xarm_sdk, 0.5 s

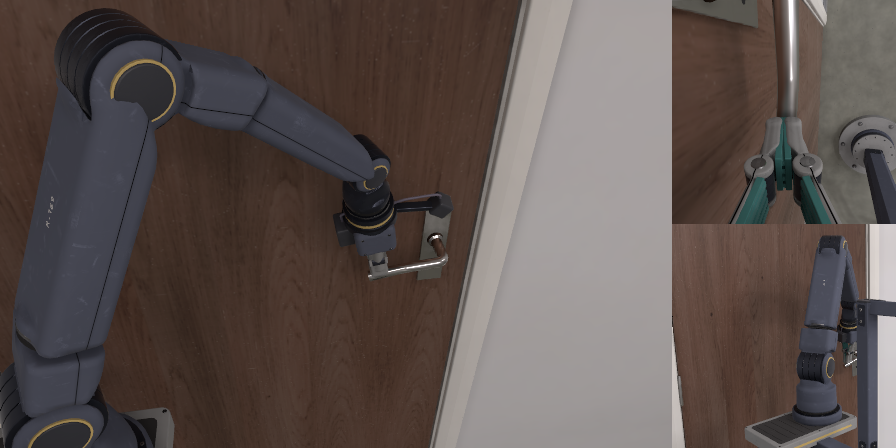R 476 244 1028, 18 25 -95, 3 -97 -25, 0. Camera 328 -329 1587, 11 76 -63, 99 -15 0
arm.set_servo_cartesian([475.9, 244.2, 1027.7, -165.3, -10.5, -1.1])
arm.set_gripper_position(0)

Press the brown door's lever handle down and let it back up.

arm.set_servo_cartesian([472.5, 223.2, 1083.0, -165.3, -10.6, -4.8])
arm.set_gripper_position(354)
